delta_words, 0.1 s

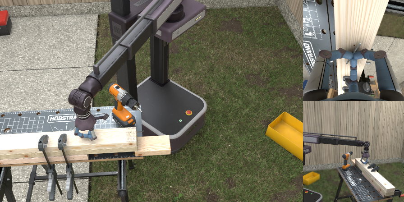R -300 1246 951, 0 100 0, -32 0 -95, 2, tips 0 -10 132, 7 4 132, -7 5 133. Camera 2145, -1 73 68, 100 1 0

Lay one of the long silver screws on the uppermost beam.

R down 4 close 2t500504498i496498497m504497497
